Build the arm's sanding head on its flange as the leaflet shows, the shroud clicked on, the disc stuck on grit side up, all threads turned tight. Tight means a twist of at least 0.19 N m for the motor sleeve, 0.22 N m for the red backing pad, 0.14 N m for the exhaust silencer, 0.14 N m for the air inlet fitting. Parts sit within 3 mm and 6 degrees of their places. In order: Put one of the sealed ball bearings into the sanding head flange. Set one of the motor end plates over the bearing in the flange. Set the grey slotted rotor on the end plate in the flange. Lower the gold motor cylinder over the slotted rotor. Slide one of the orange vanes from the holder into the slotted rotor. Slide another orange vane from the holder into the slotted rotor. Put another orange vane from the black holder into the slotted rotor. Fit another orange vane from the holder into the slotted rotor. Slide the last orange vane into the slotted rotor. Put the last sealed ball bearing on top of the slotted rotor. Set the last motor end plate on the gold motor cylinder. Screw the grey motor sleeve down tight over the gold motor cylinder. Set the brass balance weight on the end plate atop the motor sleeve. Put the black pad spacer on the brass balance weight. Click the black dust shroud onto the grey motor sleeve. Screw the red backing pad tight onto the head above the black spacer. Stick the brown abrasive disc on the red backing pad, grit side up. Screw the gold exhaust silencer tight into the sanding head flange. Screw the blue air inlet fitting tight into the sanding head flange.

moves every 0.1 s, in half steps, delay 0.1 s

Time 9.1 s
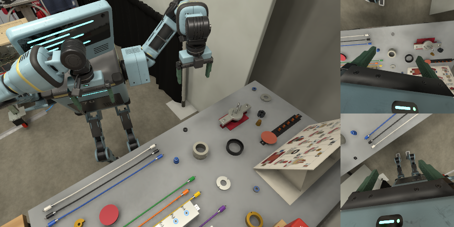C550 R425639381500600500404500472110e353610367 L517639411500600500596500527110e507603484

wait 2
L502502504
L504502508499498502500
L507504510499496502500
L511506516499494502500
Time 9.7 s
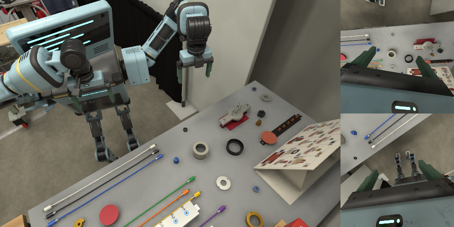C550 R425639381500600500404500472110e353610367 L518639412499600500596501528110e507603485

L513508520498492503500
L515512524496490505500
L517516528496490505500
L517518528498490506500
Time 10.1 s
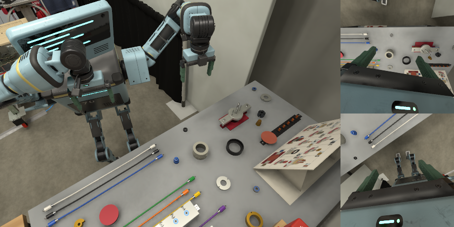C550 R425639381500600500404500472110e353610367 L520641416497600498594504534110e509607490

L516522529498490506500
L517526530498488506500
L516528529497488508500
L514534528496490509500e516544529
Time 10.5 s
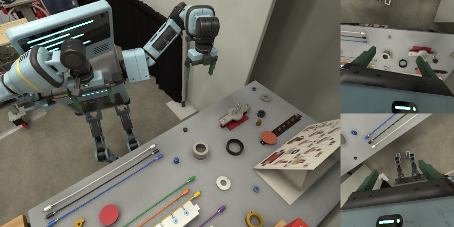C550 R425639381500600500404500472110e353610367 L524647423492600495590510542110e511613496

L511538526497490510500e520552527
L508542523499492512500e519552524
L504544518499492512500e519554522
L500546513499494512500e520558517
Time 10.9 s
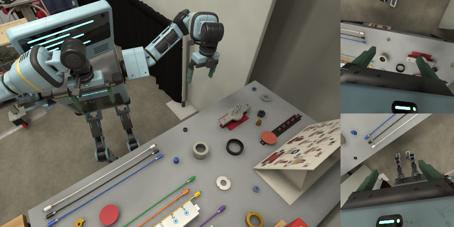C550 R425639381500600500404500472110e353610367 L527655428484598491586518548110e514624503

L497546508499496512500e520556510
L492546501499498512500e521558506
L488546496498500509500e522560501
L486544489500502507500e523556492
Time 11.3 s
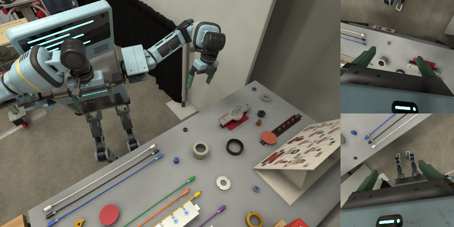C550 R425639381500600500404500472110e353610367 L525666429476596489583526550110e519637505

L480542483501502508500e522552487
L477540478501504508500e524552478
L475534476501508506500e523548472
L472528474502508501500e522544471
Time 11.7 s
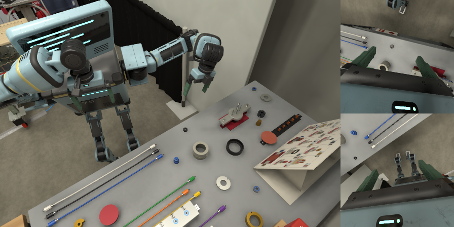C550 R425639381500600500404500472110e353610367 L521675425470595490582531548110e524649502

L470526473503508500500e521536466
L470522470501510498500e520528460
L470516470501510498500e519524462
L472512471501510496500e517516460
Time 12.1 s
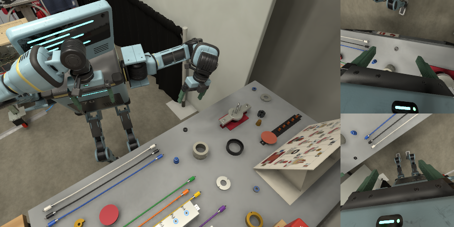C550 R425639381500600500404500472110e353610367 L515680419470595494586530542110e529657495

L472510471503510492500e517510460
L472506474502510491500e514504461
L475502476500508490500e512500464
L477500480501508488500e512496464
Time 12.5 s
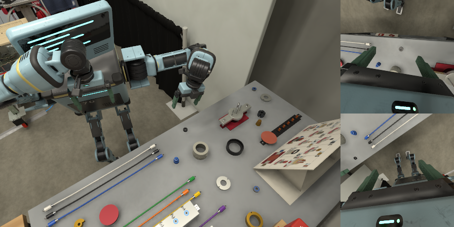C550 R425639380500600500404500472110e353610367 L508682413476597497590524536110e532660486

L479500482501508488500
L482498484501506488500
L484496485501506488500
L487494488501506488500e504488471
